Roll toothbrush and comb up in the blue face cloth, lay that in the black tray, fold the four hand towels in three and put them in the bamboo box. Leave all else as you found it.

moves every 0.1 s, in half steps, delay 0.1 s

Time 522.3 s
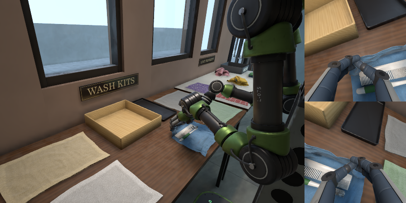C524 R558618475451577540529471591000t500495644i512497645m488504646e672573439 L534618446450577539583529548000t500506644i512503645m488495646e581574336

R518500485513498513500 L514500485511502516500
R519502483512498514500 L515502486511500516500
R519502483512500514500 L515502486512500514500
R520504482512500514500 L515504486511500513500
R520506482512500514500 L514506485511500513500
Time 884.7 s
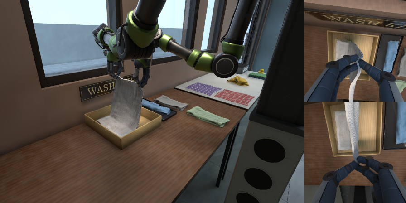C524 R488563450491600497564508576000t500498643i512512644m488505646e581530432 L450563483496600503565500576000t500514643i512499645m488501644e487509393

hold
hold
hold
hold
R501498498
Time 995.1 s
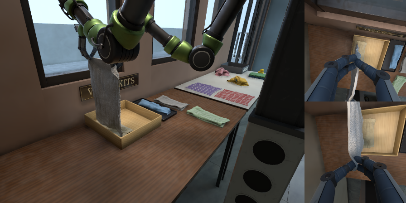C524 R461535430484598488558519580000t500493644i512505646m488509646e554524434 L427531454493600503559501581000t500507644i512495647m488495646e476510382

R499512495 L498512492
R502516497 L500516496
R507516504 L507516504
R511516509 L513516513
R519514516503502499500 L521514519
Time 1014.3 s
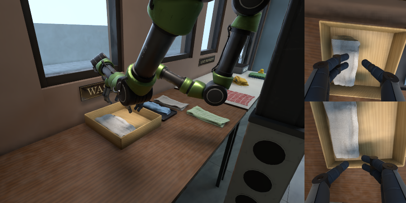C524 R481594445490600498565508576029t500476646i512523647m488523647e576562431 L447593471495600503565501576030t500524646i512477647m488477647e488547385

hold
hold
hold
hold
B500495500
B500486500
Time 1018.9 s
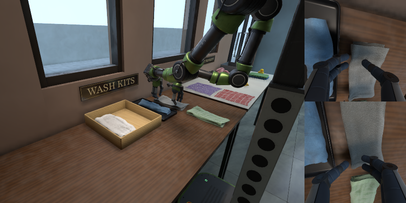C524 R549617525514597518560478577029t500476646i512523647m488523647e633563499 L516618551510599513560483578030t500524646i512477647m488477647e544545458

R506538501 L506536501
R504530500 L504530500
R503518499 L504518498
hold
R501502498
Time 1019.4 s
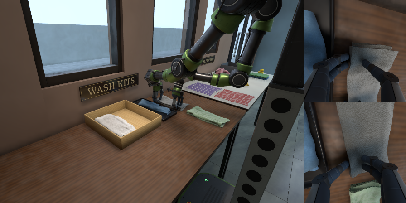C524 R550626526514597518559477577029t500476646i512523647m488523647e634563499 L517626551510599513560483578030t500524646i512477647m488477647e542542461

hold
hold
L501500498
R501500498
R503502499 L503502499
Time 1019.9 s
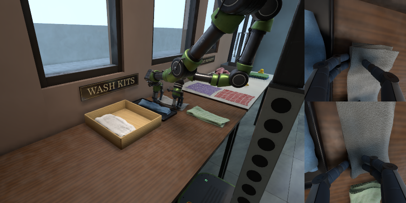C524 R550626526514597518559477577029t500476646i512523647m488523647e634563499 L517626551510599513560483578030t500524646i512477647m488477647e542542461

R503504499 L503504499
R503504499 L503504499
R503504499 L503504499
R502504501
hold
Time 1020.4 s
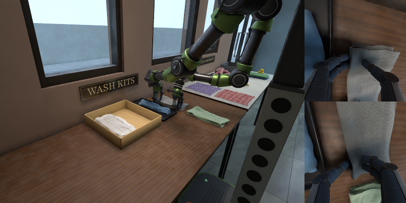C524 R551627526514597518559477577029t500476646i512523646m488523647e634563499 L517627552510599513560483578029t500524646i512477647m488477647e542541462

L501500498
Rt500499500
hold
L501500498t500501500
Rt500499500
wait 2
R503502499499500502500 L503502499
R503504499496500502500t500499500 L503504499497500501500
R502504501495500504500i500501501 L503504499496500502500
R502504501495500504500 L503504499495500504500
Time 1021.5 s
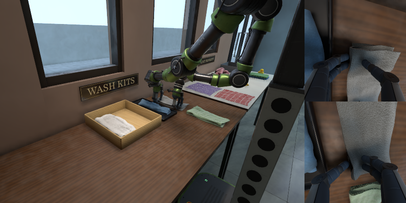C524 R551627526513598517559479578029t500477645i512523646m488523647e634563499 L517627552510599513560484578029t500524645i512477647m488477647e542540463

R502504501496500502500t500498501m500501500
hold
R503504499
Lt500502501
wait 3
Rt500504500i500495500m500496500 Lt500496500i500505500m500505500
hold
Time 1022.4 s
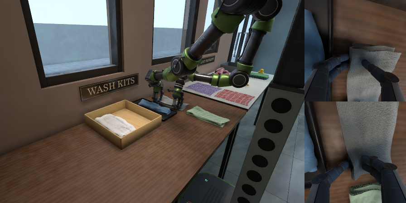C524 R551627526512598515560481578029t500476645i512523647m488523646e634563499 L517627552509599511561486578029t500524645i512477647m488477647e542540464

Rt500505500i500494500 Lt500495500i500505500m500505500
Rt500505500i500494499m500495500 Lt500495500i500505500m500505500
R501504498t500505500i500493499 L502504497t500498500i500505500m500505500
Rt500505500m500495500 Lt500501500i500505500m500505500
Rt500505500i500497500m500495500 Lt500501500i500506500m500505500
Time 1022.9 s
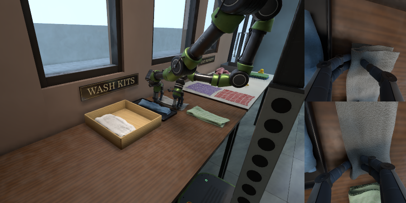C524 R551627527512598515560481578020t500482646i512519647m488520647e634563499 L517627552509599511561486578020t500521646i512484647m488484647e542540464

Rt500506500i500499500m500495500 Li500506500m500505500
Ri500499499m500497499 Li500506500m500506500
Rt500506499m500499499 Li500507499m500506500
Rt500506499 L501506498i500507499m500506499
R503504499t500506500 Li500508499m500507499
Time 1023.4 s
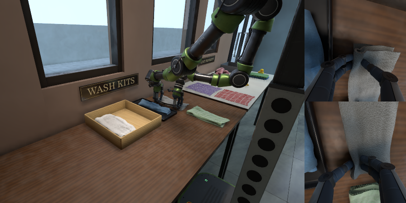C524 R551627526512598515560481578015t500488646i512520647m488520647e634563499 L517628552509599511560486578016t500522646i512489648m488490647e542540464

Ri500499500m500499500 L501504498m500507499
Rt500505500m500499500 Li500508499
Rt500506500 L502504497t500499500i500508499m500507499
Rt500504499 Lt500488496i500512495m500510495
Rt500511494i500489497m500490497 Lt500476490i500519489m500518490
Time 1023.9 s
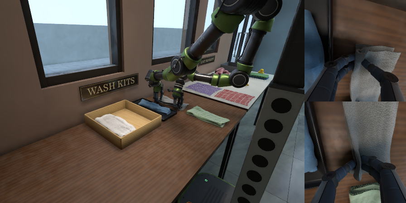C524 R551627526512598515560481578010t500494646i512521647m488521647e634563499 L517627552509599511561486578013t500524646i512494649m488495648e542540464

Rt500521487i500480493m500481493 Lt500468485i500525485m500523486
Rt500527481i500474489m500475490 Li500521487
Rt500525483 Lt500475488
Ri500477490 Lm500519489
Li500520489
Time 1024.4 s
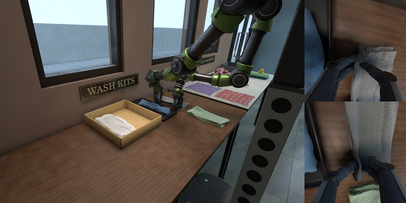C524 R551627527512598515560481578003t500498644i512518646m488518646e634563499 L517628552509599511561486578001t500517643i512499645m488499645e542540464

hold
L500504500
R503506499
hold
L501502498
R501504498
L501504498
hold
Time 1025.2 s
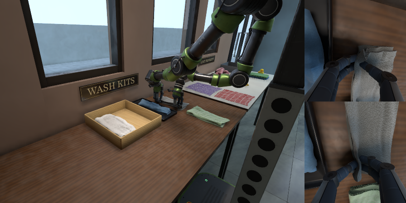C524 R551627527512598515560481578003t500498644i512518646m488518646e634563499 L517628552509599511561486578001t500517643i512499645m488499645e542540464

R504506498
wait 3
R503500499 L502498501
R504492500497502501500 L502492501499500502500
R506486501495502504500 L503484502
R508480502492502505500 L503478502498500503500
R508476502492502505500 L505470503500500504500
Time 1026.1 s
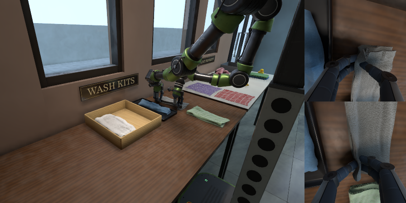C524 R551626527511598514560482578002t500498644i512518646m488517646e635563499 L517627552509599511561486578001t500517643i512499646m488499645e543541463

R508470502494502506500 L505468503499500506500
R508468502494502506500 L507466504
R507468504497500505500 L506466506499500506500
R506472506497500505500 L507470504
R504474505497500505500 L504474505498502503500
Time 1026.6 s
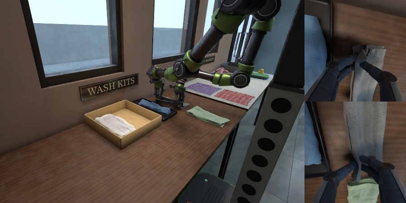C524 R552619528507599509562489578002t500498644i512517646m488517646e637563499 L518620553504599510561490578001t500517643i512498646m488500645e546544461

R505478503 L504476505498502503500
R503482502498502503500 L502478504
R503488499
Li500520488
hold
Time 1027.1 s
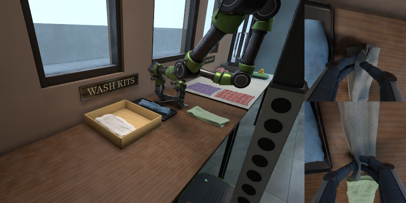C524 R553616529504600507563492577002t500498644i512517646m488517646e638563498 L519616554503600508562492578001t500517643i512498646m488500645e546544461

L501498498
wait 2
R499504497501498498500 L501504498
R499510495 L502510497
R497516493503498495500 L502516497
R495520492503498495500 L500520496499498497500
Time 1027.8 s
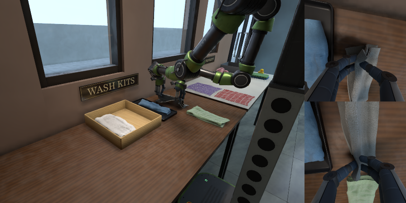C524 R553616529505600508562491578002t500498644i512517646m488517646e638563498 L519616554503600508562492578001t500517643i512498646m488500645e546543461

R495524492506498494500 L500524496
R495526492506498494500 L500526496499498497500
R495524492506498494500 L502526497
R495522492506498494500 L503522499499500497500
R497520493 L503520499
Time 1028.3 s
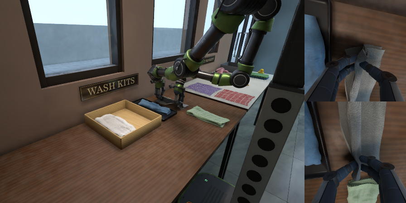C524 R552621527509599511560485578002t500498644i512517646m488517646e636563499 L519622554504600508561491579001t500517643i512498646m488500645e545542463

R499518495 L503516499498500499500
R501512498503500499500
L501504498
hold
R501500498
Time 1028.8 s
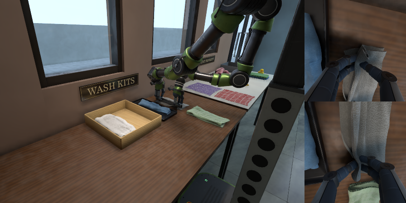C524 R551625527511598514560482578002t500498644i512517646m488517646e635563499 L519625554505600507561491579001t500517643i512498646m488500645e544539465

hold
L501498498500500500500
hold
hold
hold
L501498498
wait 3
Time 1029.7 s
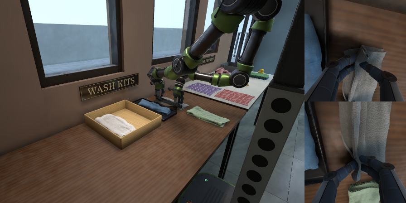C524 R551625527511598514560482578002t500498644i512517646m488517646e635563499 L519625555505600507561491579001t500517643i512498646m488500645e544539466

hold
Lt500479490i500516491m500514492
Lt500490497i500500497m500499498
Lt500503501i500484500m500483501
Lt500507502i500480501m500479502
Lt500509503i500480502m500479502
Lt500508502i500488501m500488501
Lt500505501i500496500m500496500
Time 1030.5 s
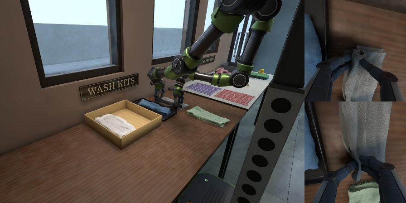C524 R551625527511598514560482578002t500498644i512517646m488517646e635563499 L519625555505600507561491579027t500523645i512479646m488479647e544539466

Lt500504501
Li500501500
Lt500501500
Lt500496499i500502500m500503500
Lt500491497i500505499m500505499
Lt500489497i500506498m500507498
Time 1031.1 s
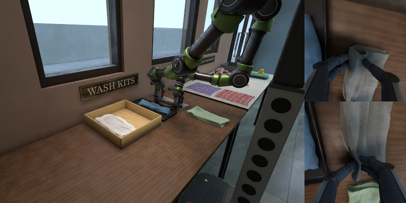C524 R551625527511598514560482578002t500498644i512517646m488517646e635563499 L519625555505600507561491579030t500525646i512478646m488478647e544539466

Lt500492498i500505499
Lt500497500i500502500m500502500
Lt500501501i500500501
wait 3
L503506495
L503512490501500498500t500501501m500499501
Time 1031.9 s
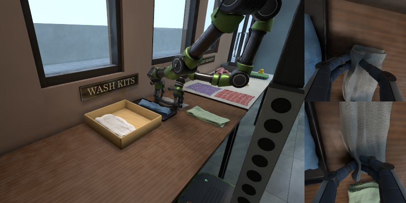C524 R551625527511598514560482578002t500498644i512517646m488517646e635563499 L519625555505600507561491579018t500518644i512482646m488483646e544539466

L503514490i500499501
L502512492502500497500
hold
Li500501500m500501500
hold
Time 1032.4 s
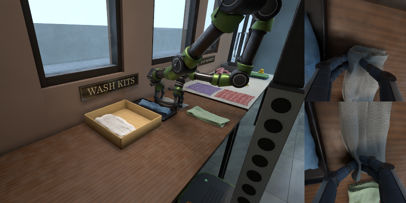C524 R551625527511598514560482578002t500498644i512517646m488517646e635563499 L519627554507599509561489579020t500519645i512481647m488482647e543539466

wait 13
L502498497500500500500
L505496496501500498500t500503501i500498500m500498500
L505496496502500497500t500505501i500496500m500495500
L505496499502500497500i500495500
Lt500505500m500496500
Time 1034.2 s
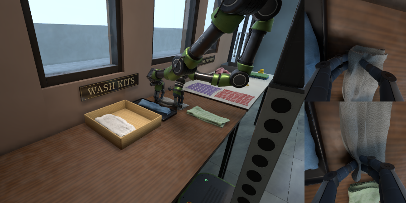C524 R551625527511598514560482578002t500498644i512517646m488517646e635563499 L519626554508599510560487579023t500520645i512480647m488480647e543540465

L503496499t500505500
hold
Lt500503500
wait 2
L500500500503500499500
L499502502504500500500
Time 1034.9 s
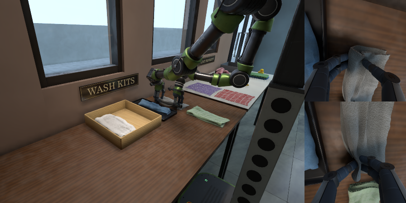C524 R551625527511598514560482578002t500498644i512517646m488517646e635563499 L520626554509599510560486579031t500525645i512477647m488477647e543540465

Lt500500501
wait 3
Lt500499500
hold
L501500498
L501502498
L501504498t500499500
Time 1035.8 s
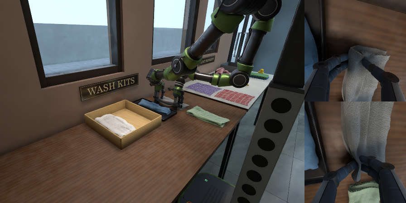C524 R551625527511598514560482578002t500498644i512517646m488517646e635563499 L519626555509599512560485578031t500525646i512477647m488477647e543539465

hold
L501502498500500500500
hold
L501502498t500498500
hold
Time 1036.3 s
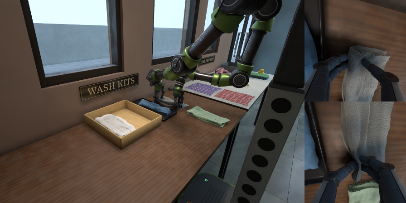C524 R551625527511598514560482578002t500498644i512517646m488517646e635563499 L519627555509599512560485578030t500524646i512477647m488477647e542539465

Lt500498499
L502504497t500499499
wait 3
Lt500496501i500505500m500505500
hold
L502504497i500505500m500505500
Lt500500499i500506500m500505500
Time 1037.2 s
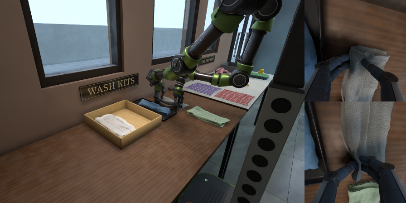C524 R551625527511598514560482578002t500498644i512517646m488517646e635563499 L520627555509599512560485578025t500523646i512480647m488481647e542539465

Lt500500499i500506500m500505500
Li500506500m500505500
Li500506500m500505500
L502504497t500501501i500506500m500505500
Li500506500m500505500
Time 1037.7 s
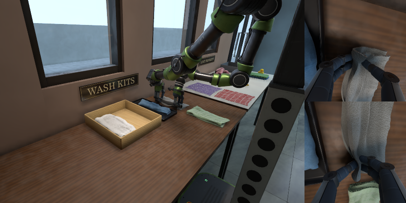C524 R551625527511598514560482578002t500498644i512517646m488517646e635563499 L519627555509599512560484578020t500524645i512487647m488487647e542539465

Li500506499m500506499
Li500507499m500506500
Li500506500m500506500
Li500506500m500505500
Li500506500m500507500
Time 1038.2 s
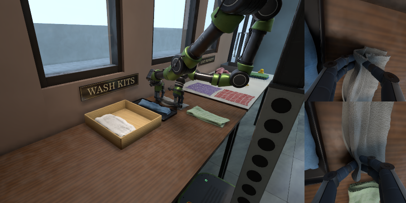C524 R551625527511598514560482578002t500498644i512517646m488517646e635563499 L519627555509599512560484578015t500525646i512494647m488492647e542539465

Lt500499500m500507499
L503504499t500494498i500506497m500506497
Lt500482494i500514493m500513493
Lt500471488i500522487m500520488
L502502497500500500500t500469486i500523486m500522487
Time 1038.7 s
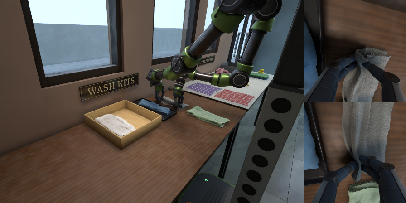C524 R551625527511598514560482578002t500498644i512517646m488517646e635563499 L520627555509599512560484578010t500524645i512498647m488496646e542538466

L500502496504500498500
L500502496505500496500
L500504496505500496500
L500504496505500496500t500475489
L500504496505500496500
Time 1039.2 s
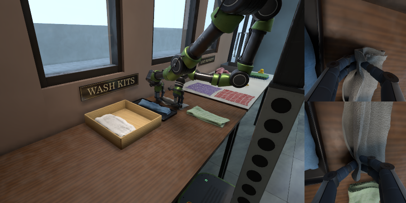C524 R551625527511598514560482578002t500498644i512517646m488517646e635563499 L520627555512598515560481578004t500520643i512498647m488498646e542539465

L500504496508500495500
L500502496508500495500
L500504496
hold
hold
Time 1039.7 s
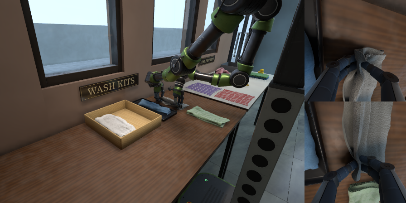C524 R551625527511598514560482578002t500498644i512517646m488517646e635563499 L519627555515597520560475576004t500520643i512498647m488498645e541539464

hold
hold
L503504499
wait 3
R503494499 L502500497
R503490499497500501500 L502496497496498502500
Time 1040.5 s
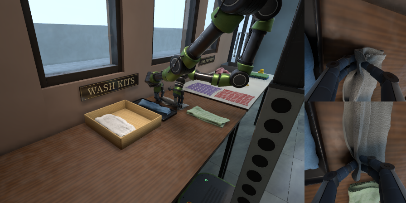C524 R551625527511598514560482578002t500498644i512517646m488517646e635563499 L519627555515597520560475576004t500520643i512498647m488498645e541539464

R504484500496500502500 L501490498495498504500
R503482502496502502500 L503486499494500506500
R503478502495502504500 L503480499493500508500
R505474503 L504476500492500509500
R505474503497500505500 L503474502492500509500
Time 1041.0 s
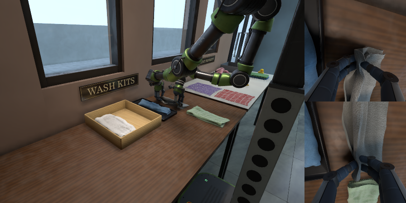C524 R551621527509599511561486578002t500498644i512517646m488517646e636563499 L520625555511598516560481578004t500519643i512498647m488498645e543541463

R505474503497500505500 L503474502492500509500
R505476503496502507500 L502474504494502510500
R505478503 L505476503495502509500
R505480503498502503500 L503478502496502507500
R505484503498500503500 L503482502495500504500
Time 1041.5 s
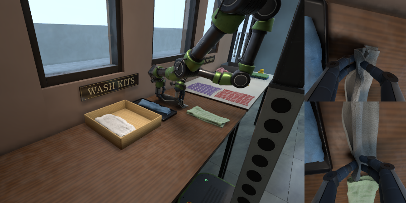C524 R552616529505600508562490578002t500498644i512517646m488517646e638563499 L520619556504599510562489578004t500519643i512497647m488498646e546542462

L502488501
L502492501499500502500
L501496498
hold
hold
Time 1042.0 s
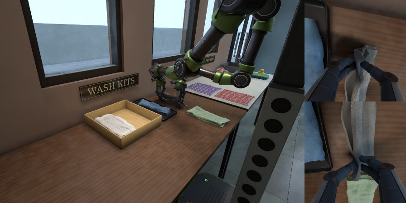C524 R553615529504600508562492578002t500498644i512517646m488517646e638563498 L520618556503600509562491578004t500519643i512497647m488498646e546542463

hold
R501490498 L501490498
R501482498499500502500 L500482500499500502500
R500474500498500503500 L500474500498500503500
R500468500497500505500 L500468500497500505500
R499462502496500507500 L499464502497500505500
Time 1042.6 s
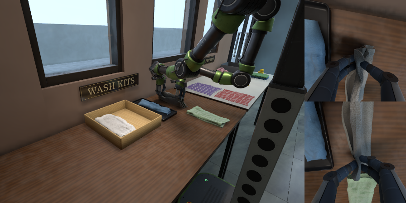C524 R552612529503600507562493578002t500498644i512517646m488517646e638563498 L520615556502600508562493578004t500519643i512497647m488498646e547543462

R499460502496500507500 L497460501497502505500
R496458500495500504500 L494458499497502505500
R493458496495502504500 L491456495
R488456493 L488458493498500503500
R486456492 L486458489496500502500
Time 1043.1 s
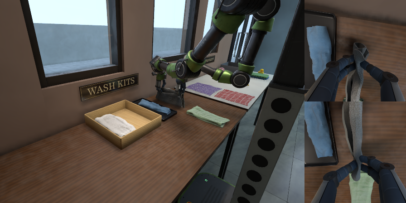C524 R551603529499600503563498578002t500498644i512517646m488517645e637563499 L519607556498600506563496578004t500518643i512497648m488498646e548543462

R484456488 L484458488
R482460487 L481458489496502502500
R480460486499502502500 L482460487
R480462486 L480462486
R480464483 L480466483499502502500
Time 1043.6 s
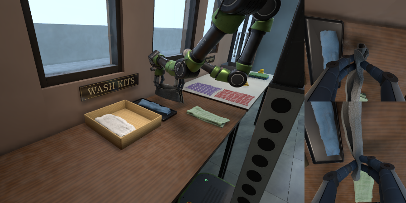C524 R547594527498600503563499577002t500498644i512517646m488517645e634563501 L515598554497600504563499577004t500518643i512497648m488498646e547543462

R477466479 L476468481
R473470479 L473472479
R471472478 L471474478
R472476476 L472476476
R472478476499502502500 L472476476
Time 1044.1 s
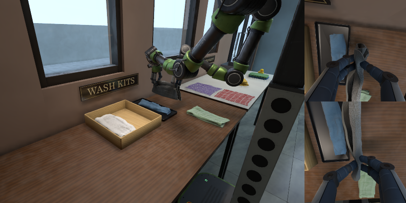C524 R542588523498600503564499577002t500498644i512517646m488517645e629562502 L509592550496600504564500577004t500518643i512497648m488498646e544543460

R472480476 L474478477
R476480478 L476480478
R479482481 L478484482
R483486485500500500500 L483488485
R492492490 L491492492500502500500
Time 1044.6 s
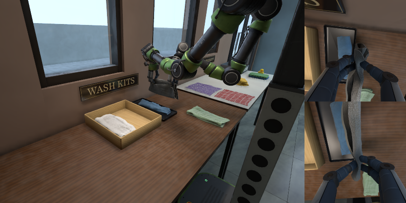C524 R536583519497600502564500577002t500498644i512517646m488517645e624561503 L503588546496600504564500577004t500518643i512497648m488498646e542543459

L496494495
hold
R501498498
hold
hold
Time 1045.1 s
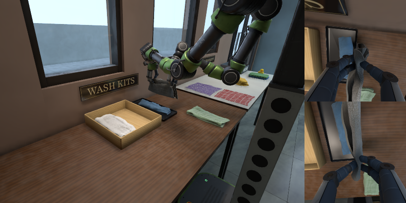C524 R535583518497600502564500577002t500498644i512517646m488517645e623561503 L502587545496600504565500576004t500518643i512497648m488498646e541543458

hold
hold
hold
hold
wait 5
B500501500
